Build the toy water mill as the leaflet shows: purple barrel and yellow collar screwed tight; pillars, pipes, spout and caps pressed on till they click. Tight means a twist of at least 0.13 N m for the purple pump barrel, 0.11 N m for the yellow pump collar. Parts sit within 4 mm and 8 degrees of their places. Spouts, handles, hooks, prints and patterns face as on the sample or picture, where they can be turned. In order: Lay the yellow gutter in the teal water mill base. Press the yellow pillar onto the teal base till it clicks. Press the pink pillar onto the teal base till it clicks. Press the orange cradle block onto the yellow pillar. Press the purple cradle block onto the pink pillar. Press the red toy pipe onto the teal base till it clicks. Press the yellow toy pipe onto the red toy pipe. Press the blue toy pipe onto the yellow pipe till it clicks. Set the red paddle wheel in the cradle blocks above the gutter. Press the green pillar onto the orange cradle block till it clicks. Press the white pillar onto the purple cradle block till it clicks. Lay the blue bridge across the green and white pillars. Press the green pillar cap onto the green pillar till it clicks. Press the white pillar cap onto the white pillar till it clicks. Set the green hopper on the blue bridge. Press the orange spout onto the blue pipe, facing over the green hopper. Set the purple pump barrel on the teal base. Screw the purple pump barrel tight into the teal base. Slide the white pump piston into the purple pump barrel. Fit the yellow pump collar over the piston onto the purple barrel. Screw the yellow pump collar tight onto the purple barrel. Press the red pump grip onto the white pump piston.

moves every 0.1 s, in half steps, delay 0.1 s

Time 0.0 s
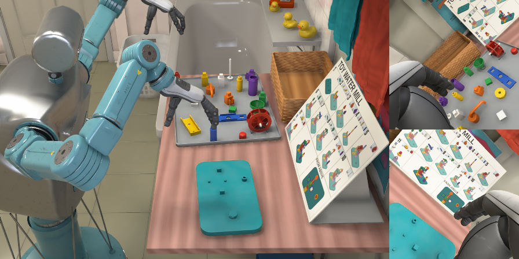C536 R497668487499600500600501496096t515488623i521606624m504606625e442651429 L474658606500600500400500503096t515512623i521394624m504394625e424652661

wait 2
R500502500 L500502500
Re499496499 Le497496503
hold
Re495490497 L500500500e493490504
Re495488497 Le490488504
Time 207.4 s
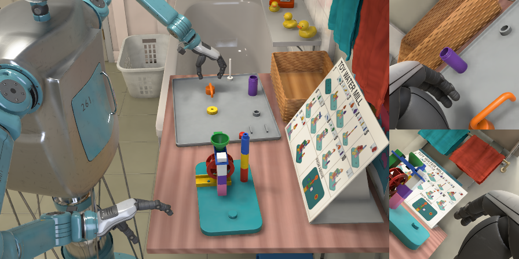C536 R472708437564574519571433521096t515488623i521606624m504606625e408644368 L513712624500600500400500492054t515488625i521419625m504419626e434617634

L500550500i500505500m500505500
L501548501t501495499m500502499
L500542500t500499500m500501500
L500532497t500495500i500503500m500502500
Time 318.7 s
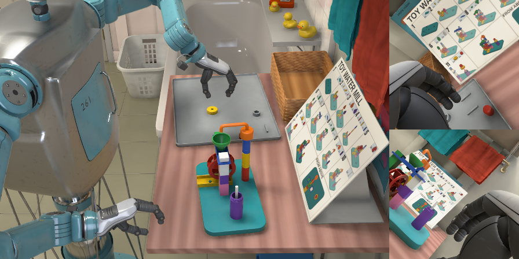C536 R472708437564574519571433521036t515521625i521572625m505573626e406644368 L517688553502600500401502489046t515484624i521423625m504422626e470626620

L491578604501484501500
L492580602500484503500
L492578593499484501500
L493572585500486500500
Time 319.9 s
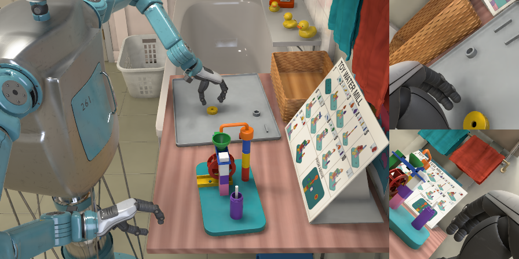C536 R472708437564574519571433521036t515521625i521572625m505573626e406644368 L514719592500600500405500469046t515484624i521423625m504423625e451629630

hold
L499520499
L499540496
L500544497e526514487
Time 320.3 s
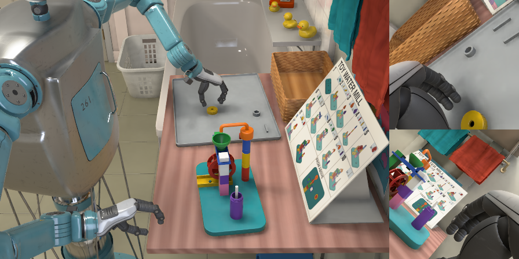C536 R472708437564574519571433521036t515521625i521572625m505573626e406644368 L514721591500600500405500469046t515484624i521423625m504423625e451629630

L500536500e522512488
L500520500e513506494
hold
hold
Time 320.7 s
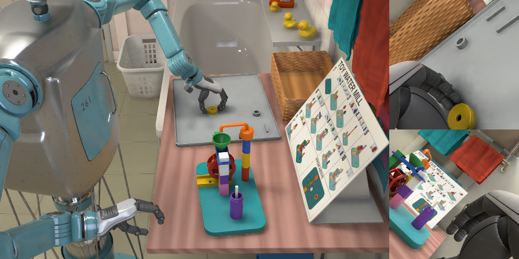C536 R472708437564574519571433521036t515521625i521572625m505573626e406644368 L513728591500600500405500469046t515484624i521423625m504423625e455632628

hold
Lt500498500i500502500m500503500
Lt500495500i500504500m500505500
Li500505500m500505500
Lt500496500i500504500m500505500
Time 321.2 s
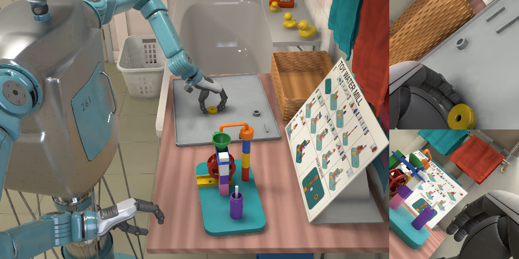C536 R472708437564574519571433521036t515521625i521572625m505573626e406644368 L513727591500600500405500469040t516481624i521426625m504427625e456632628

Lt500497500i500504500m500505500
Lt499497500i500504500m500505500
Lt499501500i500504500m500500499
Lt500499500i500499500m500501499
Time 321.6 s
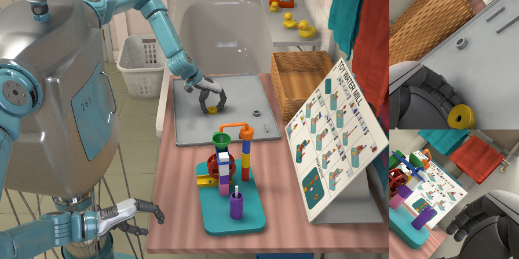C536 R472708437564574519571433521036t515521625i521572625m505573626e406644368 L513727591500600500405500469034t515480624i521430625m504431626e456632628

Lt501491499i500503499m500503499
Lt501484497i500507498m500506499
L500496500t502481495i499511497m500507498
L500476497t501483496
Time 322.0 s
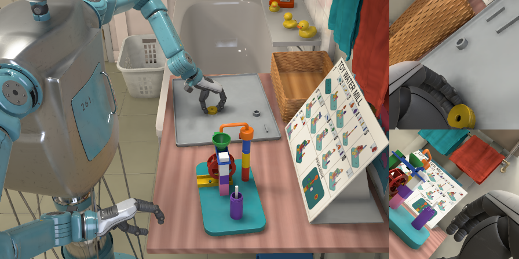C536 R472708437564574519571433521036t515521625i521572625m505573626e406644368 L513727591500600500405500469032t515477624i521431625m504431625e456632628

L503448492t501488497i499508498
L508416476t500489498
L511394458
L515390438t501487497
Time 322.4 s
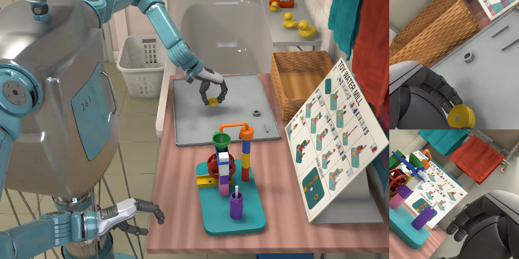C536 R472708437564574519571433521036t515521625i521572625m505573626e406644368 L515714588500600500405500469032t516478624i521431625m504431625e452629629

L517396426t501484496i500509498
L519404413t501482496i500510498m501507498
L522410405i500511498m501508498e577490460
L521418398e589484450
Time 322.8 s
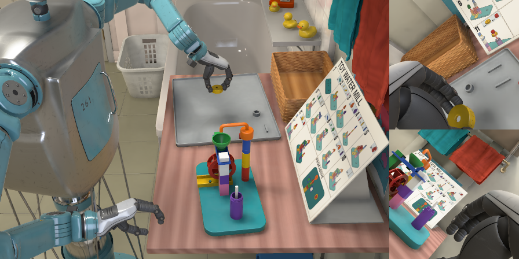C536 R472708437564574519571433521036t515521625i521572625m505573626e406644368 L518693571500600500405500469031t516477624i521432625m504431625e458626627

L521426392e596482436
L520434388e598478420
L519440383
L518448379
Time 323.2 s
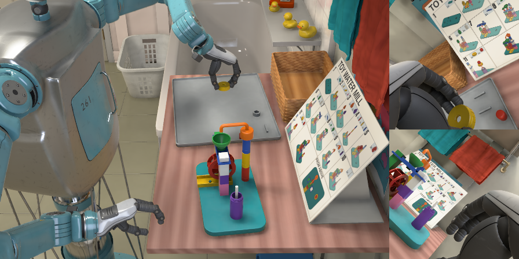C536 R472708437564574519571433521036t515521625i521572625m505573626e406644368 L523677549500600500405500469031t515478624i521432625m504432625e477623614

L515454376
L513462373e566480382
L511470372e553478377
L510480370
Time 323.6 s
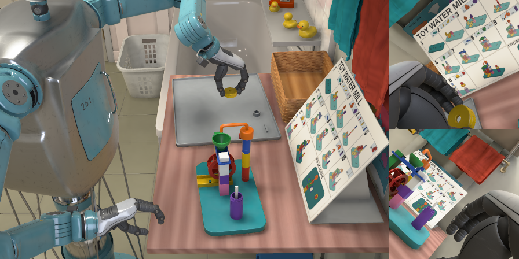C536 R472708437564574518571433521036t515521625i521572625m505573626e406644368 L526668522500600500405500469031t515478624i521432625m504432626e494619591

L507488367
L504502367
L501512370e506506371
L498528372e494512374
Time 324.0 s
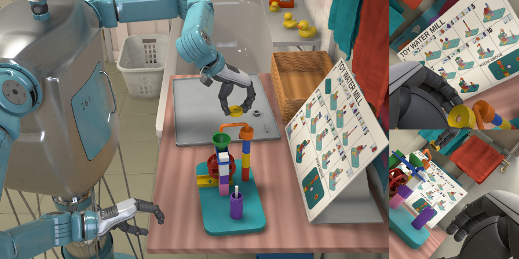C536 R472708437564574519571433521036t515521625i521572625m505573626e406644369 L527667491499600500405499469031t515478624i521432625m504432626e501618556

L497544377e484522380
L495568389e476538392
L495584405e470552406
L495592432e468572429
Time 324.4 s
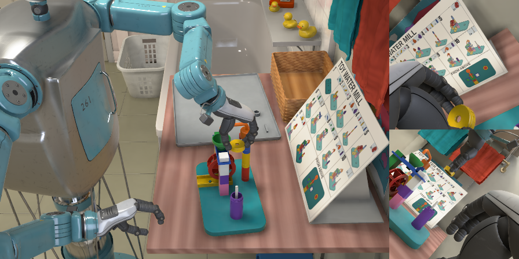C536 R472708437564574519571433521036t515521625i521572625m505573626e406644368 L526677470499600501405499469031t515478624i521432625m504432626e498622537

L497590457
L500576479
L500554492e486546491
L501528499t501485497i499508498e493532501
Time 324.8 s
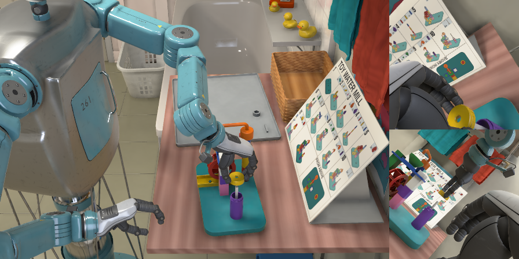C536 R472708437564574519571433521036t515521625i521572625m505573626e406644368 L526695461500600500405500469031t515478624i521432625m504432626e491637525

L499512501t501487498i499506499m500506498
L501502501
Li500506498
Lt501487497i500507498
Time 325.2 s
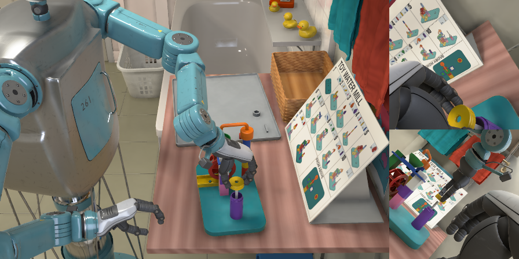C536 R472708437564574519571433521036t515521625i521572625m505573626e406644368 L526697461500600500405500469031t516478625i521432625m504432625e491639526

hold
hold
L499510501500500503500
L500518503501500504500
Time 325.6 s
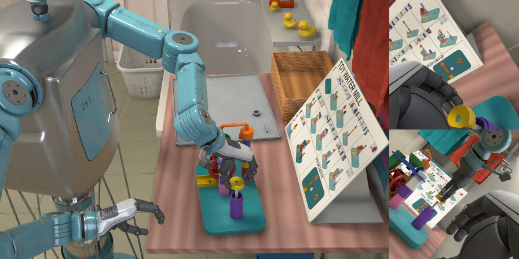C536 R472708437564574519571433521036t515521625i521572625m505573626e406644368 L526697461499600500405499469031t516478624i521432625m504432625e491639526

L501518501
L499510499
L499506499
L500506500
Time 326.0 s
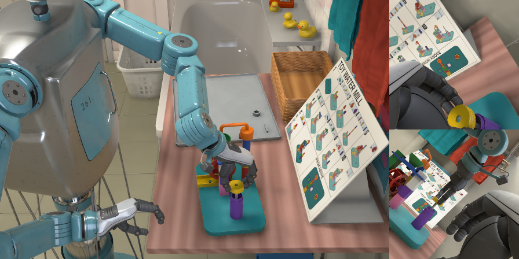C536 R472708437564574519571433521036t515521625i521572625m505573626e406644368 L526700462498600500405498469031t516478624i521432625m504432625e490640525

hold
hold
hold
L501512499
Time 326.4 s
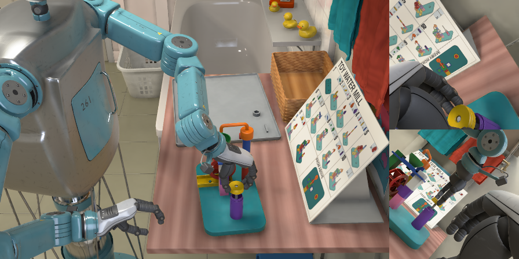C536 R472708437564574519571433521036t515521625i521572625m505573626e406644368 L526701462498600500405498469031t516478624i521432625m504432625e490641525

L503524497
L501528499t501488498i499505499e489526497
L499524499500504500500e491526505
L497514500500524500500
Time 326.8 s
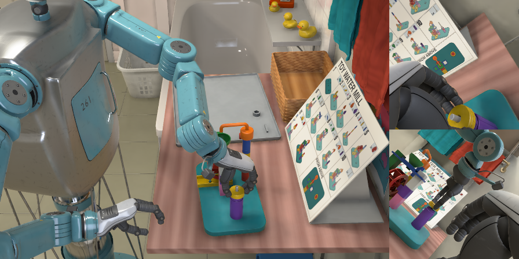C536 R472708437564574519571433521036t515521625i521572625m505573626e406644368 L526705461498600501405498469032t516478624i521432625m504432625e489643524

L499506499500548500500
L499502501499572501500i500506499e526512571
L497502500499590501500t500486497i500507498m500506498
L497502500500598500500t500484497i500508498m500507498
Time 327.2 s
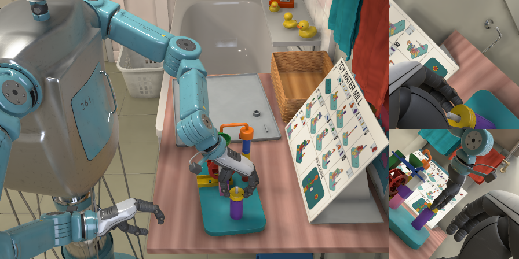C536 R472708437564574519571433521036t515521625i521572625m505573626e406644368 L526706461498600501400498508032t517478625i521431625m504432625e492646533

L497502500500600500500t500484496i500509498
L497502503500598500500e519480561
L497502503499598501500
L499502501499590501500m501507497
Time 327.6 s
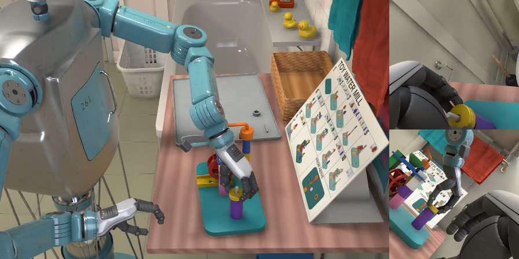C536 R472708437564574519571433521036t515521625i521572625m505573626e406644369 L525706461500600503430498572031t517477624i521431625m504432625e496644548

L500502503499580501500
L500502503500574500500
L500502503500572500500
L500502503500572500500
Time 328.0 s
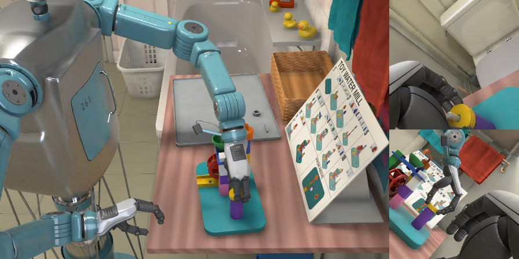C536 R472708437564574519571433521036t515521625i521572625m505573626e406644368 L525706461501600502481498598031t517477624i521432625m504432625e498642551

L500502503500556500500
L500500500500528500500
L500500500500508500500t499485497
Lt498487497i499507498m500507498
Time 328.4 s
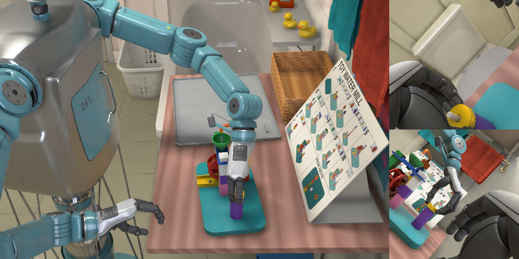C536 R472708437564574519571433521036t515521625i521572625m505573626e406644368 L525706462501600501512499599031t516478624i521432625m504432625e496644545

Lt498490498i499505499m500506499
hold
Li500505499
Lt500495499i500503499m500503499
L504502502499498501500t501500500i500501500m500500499
Lt500501500i500499500m500499500
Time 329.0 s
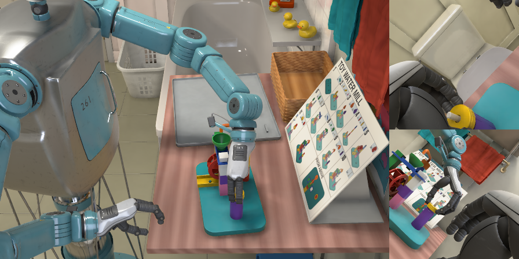C536 R472708437564574519571433521036t515521625i521572625m505573626e406644368 L525706462501600501512499599032t515479624i521431625m504431625e496644545

L503500503499498501500t500501500i500498500m500498500
L501500501499496501500t499502500i500498500m500498500
L501502499500492500500t499503500i500497500m500497500
L501502499500474500500t499504500i500494500m500494500
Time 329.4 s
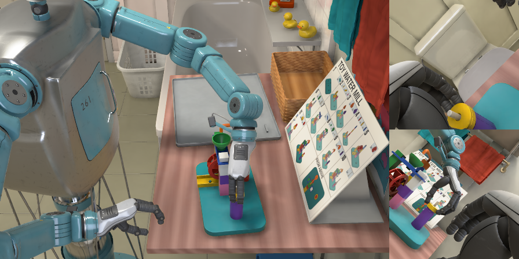C536 R472708437564574519571433521036t515521625i521572625m505573626e406644368 L525706462500600500510500600037t516480624i521428625m504429625e496645546

L500500500500450500500t500502500m500495500
L497500500500434500500t500501500i500497500e508488533
L496500498500426500500e496518522
L499500496500416500500e488538508
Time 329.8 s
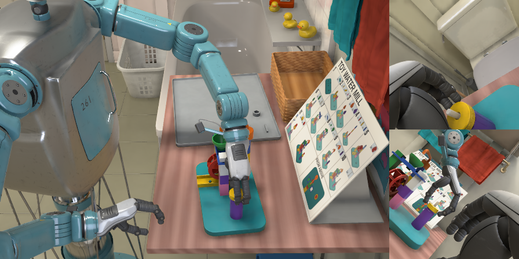C536 R472708437564574519571433521036t515521625i521572625m505573626e406644368 L525707462500600501473499596045t515483624i521423625m504423625e497643551

L503498497500408500500
L504498499499400499500
L503498497499390499500
L503500497499384499500
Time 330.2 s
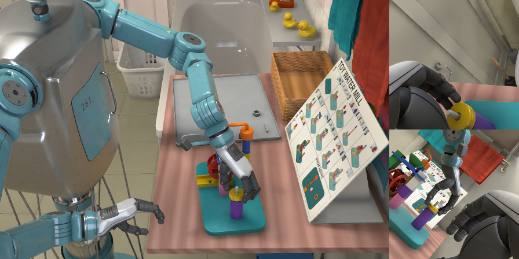C536 R472708437564574519571433521036t515521625i521572625m505573626e406644368 L525706462499600500418499558045t515483624i521423625m504423625e495650550

L503500497501382499500e469504402
L503502500503380500500e465482386
L501500501503384500500e458468382
L499500501501420499500
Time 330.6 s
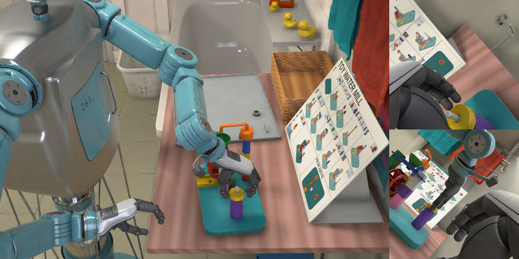C536 R472708437564574519571433521036t515521625i521572625m505573626e406644368 L526707461499600499403499477045t515483624i521423625m504423625e489652531

L499498501501466499500
hold
hold
hold
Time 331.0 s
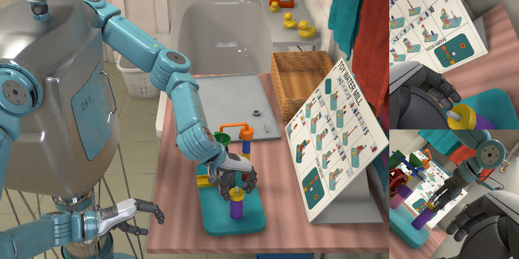C536 R472708437564574519571433521036t515521625i521572625m505573626e406644368 L526706462500600500412500453045t515483624i521423625m504423625e484649520

Lt500495500i500505500m500505500
Lt500494500
L500500500500502500500i500505500m500505500
L500502500500504500500t500499500i500505500m500505500
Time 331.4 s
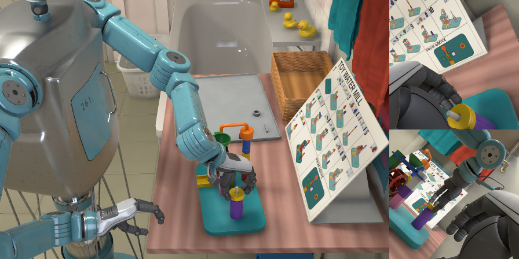C536 R472708437564574519571433521036t515521625i521572625m505573626e406644368 L526706461500600500411500454037t515479624i521427625m504428625e484649520

L501504501500516500500t500501500i500505500m500505500
L501504501500532500500i500506500m500505500e522498534
L500504500500564500500t500495499i500502499m500500499
L499504499501594501500t500487498i500504499m500501499
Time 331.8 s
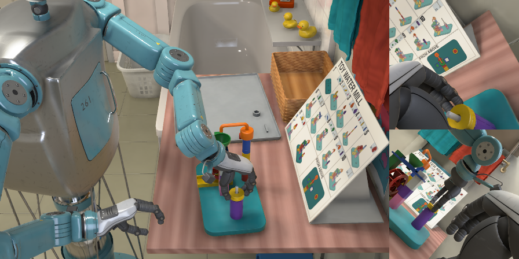C536 R472708437564574519571433521036t515521625i521572625m505573626e406644368 L526707461500600500403500477034t516480625i521432626m504432625e488649528

L497502500501610501500t501482496i499507498m500502499e543492601
L499502501499612501500t501483496i499509498m501504499
L500502503499612501500i499510497m501506498e528478585
L500502503500610503500
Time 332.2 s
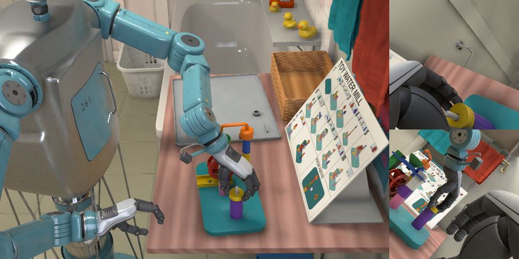C536 R472708437564574519571433521036t515521625i521572625m505573626e406644368 L525707461500600500411500545031t516477624i521431625m504431625e494648543

L500502503499598501500e516464536
L500502503499582501500t500485497
L501502504500574500500
L503502503500572500500
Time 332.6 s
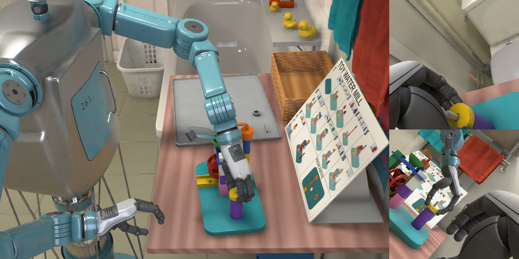C536 R472708437564574519571433521036t515521625i521572625m505573626e406644369 L525707462500600501459499591031t516477624i521431625m504431625e498641551

L504502502500570500500
L503502503500568500500
L501502501499550501500
L501502501499524501500
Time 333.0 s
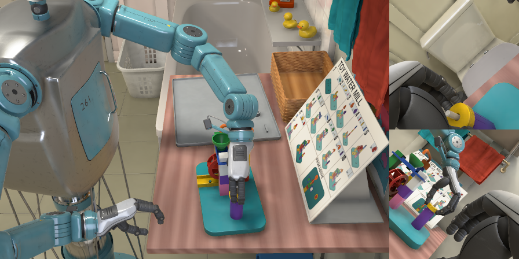C536 R472708437564574519571433521036t515521625i521572625m505573626e406644369 L525707462501600500507500600031t516477624i521431625m504431625e497643548

hold
hold
L503498500t499486497i500509498m500505499
L501498499500498500500t499494499i500504500m500502500
L501498499500496500500t500501500i500499500m500500499
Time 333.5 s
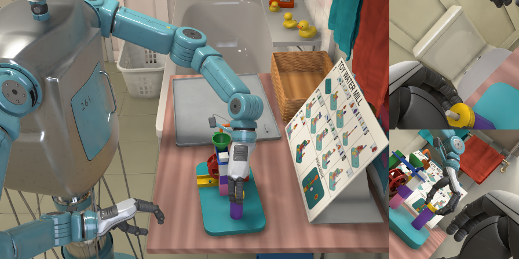C536 R472708437564574519571433521036t515521625i521572625m505573626e406644369 L525707462500600500512500599031t516477624i521431625m504431625e496644546

Lt500501500m500499500
L500498500500496500500t500501500i500498500m500498500
L500498500500488500500t500502500i500498500m500498500
L501500501501464501500t500503500i500496500m500496500
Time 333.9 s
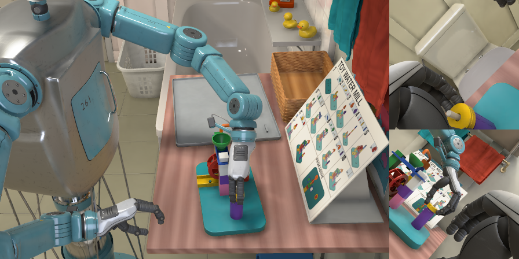C536 R472708437564574519571433521036t515521625i521572625m505573626e406644369 L525707462500600500507500600036t516480624i521428625m504429625e496644547

L500500500501442501500t499504500i500496500m500495500
L499500499500430500500i500496500e504504529
L497500497500422500500t499501500e488542519
L500502497500414500500e480556505
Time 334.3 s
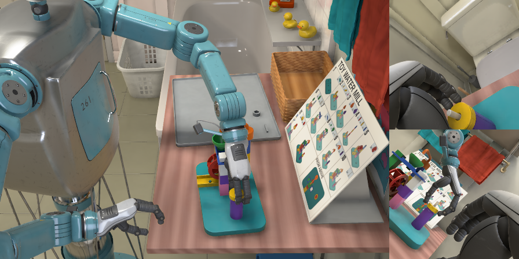C536 R472708437564574519571433521036t515521625i521572625m505573626e406644368 L525707462500600501468499595044t516483624i521424625m504424625e497643551

L504498499499406499500
L503500497499394499500
L503500497500386500500
L503500497501382499500e477504411
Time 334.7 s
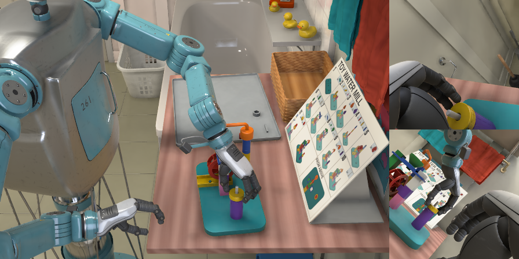C536 R472708437564574519571433521036t515521625i521572625m505573626e406644368 L525707461499600500414499551044t515483624i521424625m504424625e493652548

L503500500501382499500e473486395
L503500500501382499500e464476385
L499500501501396499500
L499498501503438500500e470482430
